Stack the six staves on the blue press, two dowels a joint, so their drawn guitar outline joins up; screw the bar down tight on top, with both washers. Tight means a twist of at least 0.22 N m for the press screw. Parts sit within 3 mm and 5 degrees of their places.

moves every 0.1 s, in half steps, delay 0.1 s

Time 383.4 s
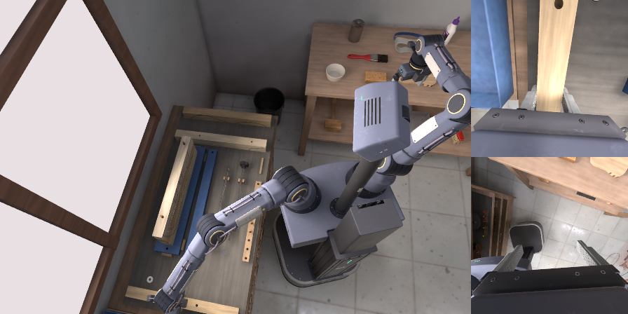C563 R652782464500600500598500520110e653709388 L409870266500600500519500598044e455777320

L502498500500500500490
hold
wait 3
L502484502
L502466502
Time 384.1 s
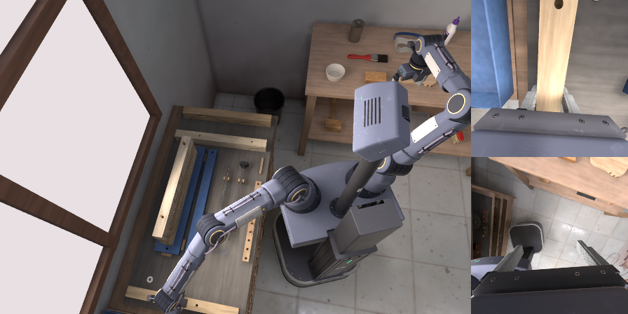C563 R652782464500600500598500520110e653709388 L409870266500600500519500598044e455777320

L500438500e499464515
L500418500
L500424500
L500448502
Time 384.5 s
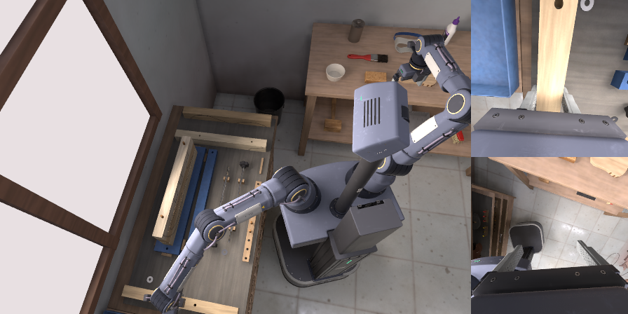C563 R652782464500600500598500520110e653709388 L409858266500600500519500598044e455771322

L502474500
hold
hold
L502494502
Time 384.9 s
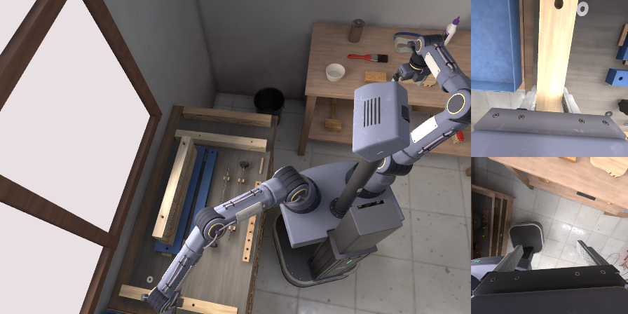C563 R652782464500600500598500520110e653709388 L409854266500600500519500598044e455767323

L503492504
L500482512500504500500
L499468527500510500500
L497442547500518500500
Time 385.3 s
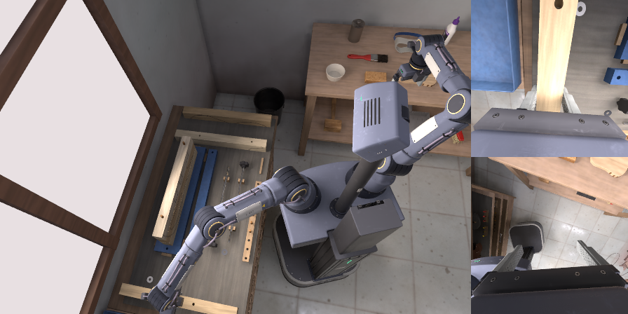C563 R652782464500600500598500520110e653709388 L409852267500600500521500598044e455766323

L496424564500522500500
L496412574500526502500
L497410578500528500500
L497410578500528500500
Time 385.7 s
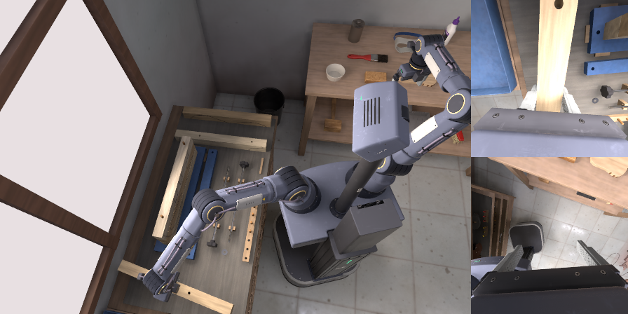C563 R652782464500600500598500520110e653709388 L408837281500600500538500593044e456752333

L493412581500528500500
L496418582500530500500
L493422591500534500500
L495438599502536500500
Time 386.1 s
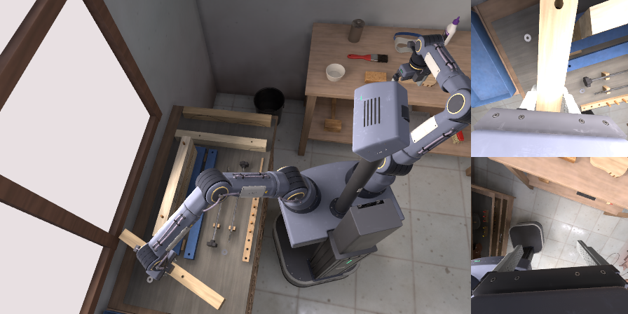C563 R652782464500600500598500520110e653709388 L407821298500600499557500582044e462737344

L494452605502538500500
L494468605502538500500
L492474605500538502500
L492482607500538502500
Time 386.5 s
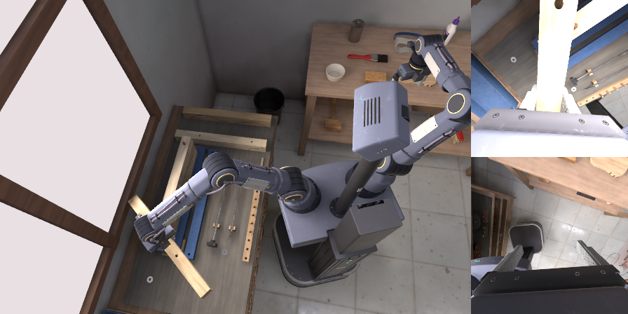C563 R652782464500600500598500520110e653709388 L405812319501600500578500563044e468727354

L494484607502538502500
L494486607502538500500
L494486605502538500500
L494486607502540500500
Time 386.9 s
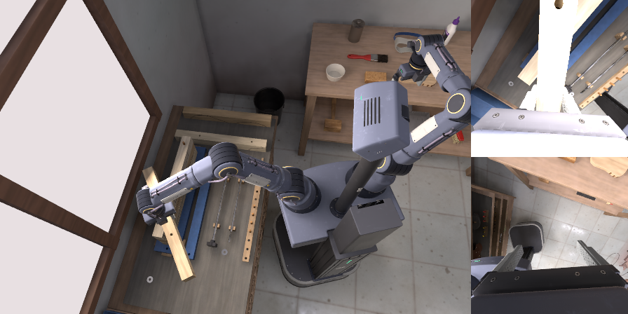C563 R652782464500600500598500520110e653709388 L403810344500600500594500535044e474722360

L494486607502540502500
L494486607502538502500
L494486605502538500500
L494488605502538500500
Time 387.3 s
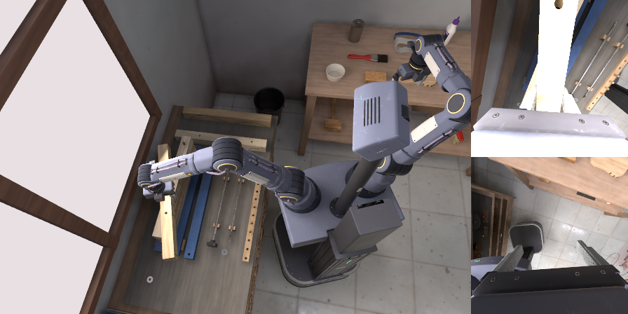C563 R652782464500600500598500520110e653709388 L401809364500600500599500511044e474721364

L493492601502538502500
L497504588502532502500
L497514568500524500500
L499524539500514500500
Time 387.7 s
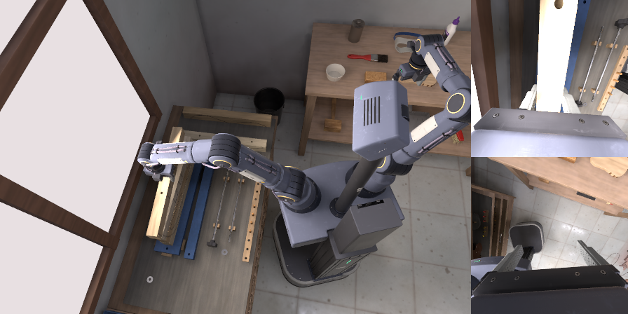C563 R652782464500600500598500520110e653709388 L400809384500600501599500485044e472723368

L501526514
L504516497
hold
hold
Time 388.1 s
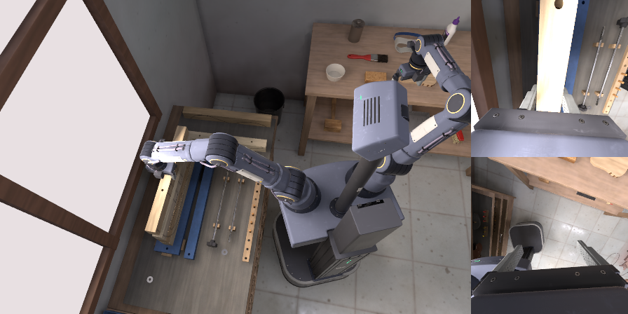C563 R652782464500600500598500520110e653709388 L399815388500600500598500480044e470725370

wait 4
L503494495
hold
L504492497
hold
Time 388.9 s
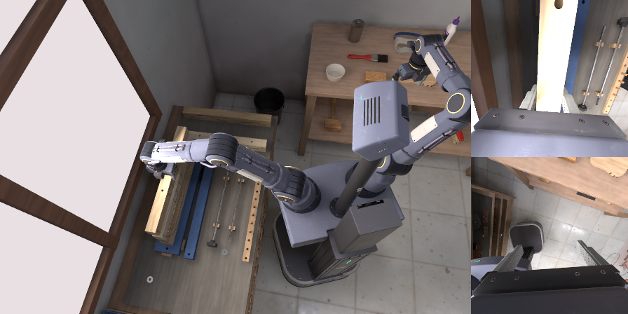C563 R652782464500600500598500520110e653709388 L399815387500600500598500480044e470725370

hold
L504500497
L504506497
L504512497
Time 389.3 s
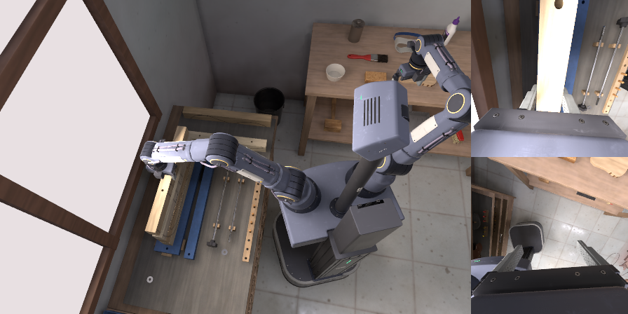C563 R652782464500600500598500520110e653709388 L400815387500600500598500480044e470725370

L504512497
L502512498
L502508498
L504502497
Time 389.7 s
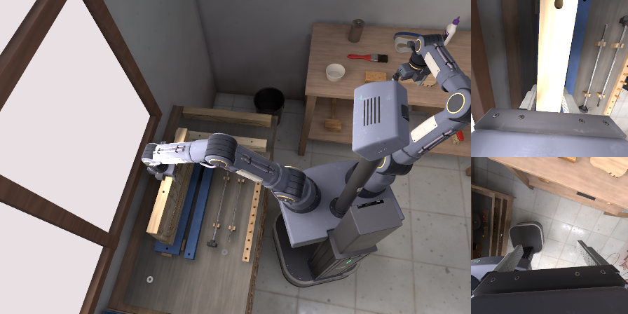C563 R652782464500600500598500520110e653709388 L400818387500600501598500481044e469726371

hold
hold
L502494500
hold
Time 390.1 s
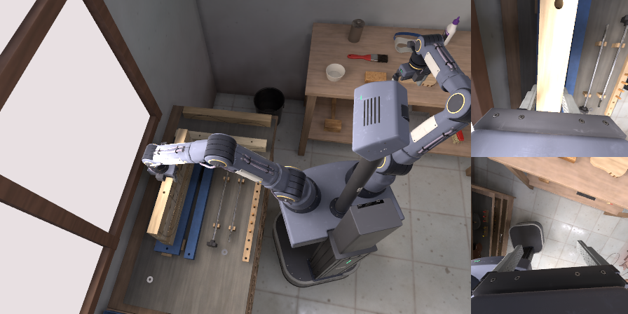C563 R652782464500600500598500520110e653709388 L400819387500600500598500481044e469727371

hold
hold
L504500497
L504506497
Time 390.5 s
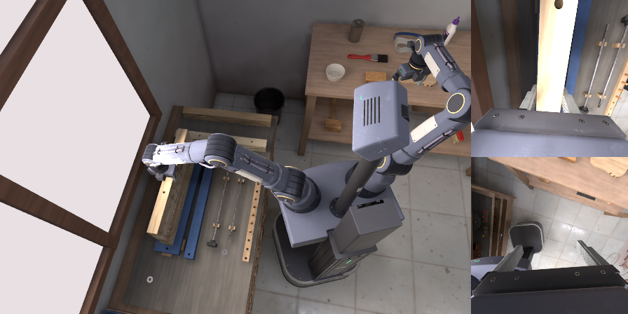C563 R652782464500600500598500520110e653709388 L400820387500600500598500480044e468727371

L502510498
L502510498500500500516
L502506498
L504500497
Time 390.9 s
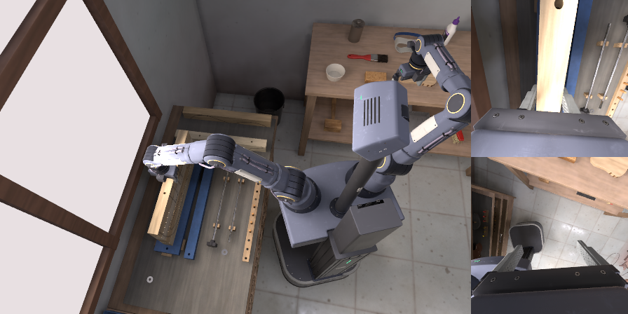C563 R652782464500600500598500520110e653709388 L400822387500600500598500480044e467728371

hold
hold
hold
L502496500
L502482500
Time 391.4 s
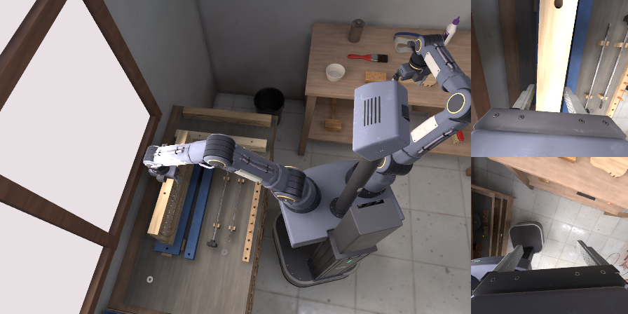C563 R652782464500600500598500520110e653709388 L400823387500600500598500480060e467728371

L502466498
L503444495
L511432494498496500468
L533446481498482500500
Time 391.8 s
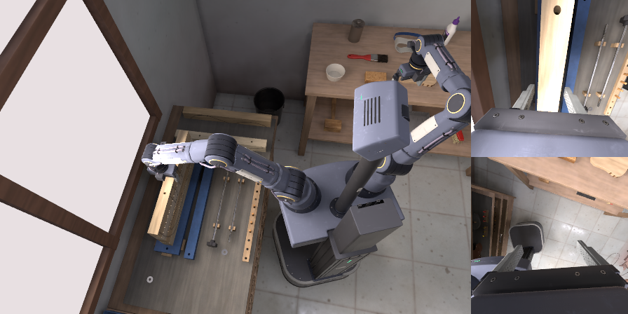C563 R652782464500600500598500520110e653709388 L400816387500600500598500480060e469726370

L557472467496470501500
L571496458496464501500
L571508458494462499500
L571520458494462499500
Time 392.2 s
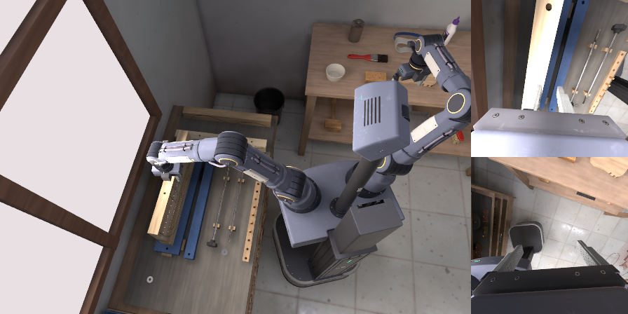C563 R652782464500600500598500520110e653709388 L409810382500600498600500498028e479718367

L570530460496464499500
L573538457496462499500
L572542460495462497500
L570546460495462497500
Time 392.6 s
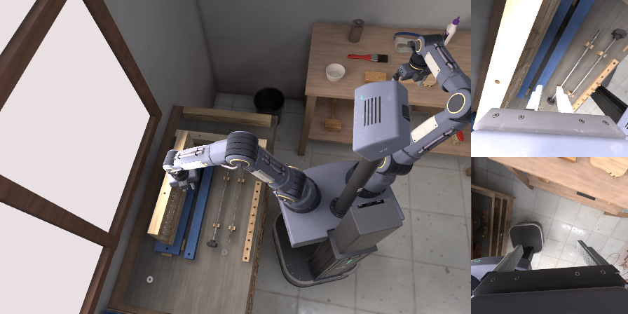C563 R652782464500600500598500520110e653709388 L424816373501600494597500526028e487713363

L571550458495462497500
L571548458495462497500
L574548459495464497500
L572548460495464497500
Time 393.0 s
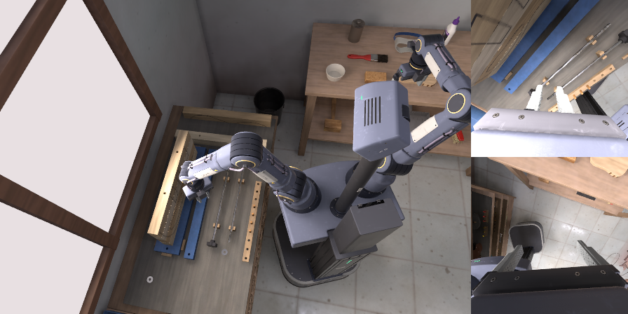C563 R652782464500600500598500520110e653709388 L439826365505600492586500552028e490712362

L572550460495462497500
L572550460495462497500
L570548462497464496500
L572548462497462496500
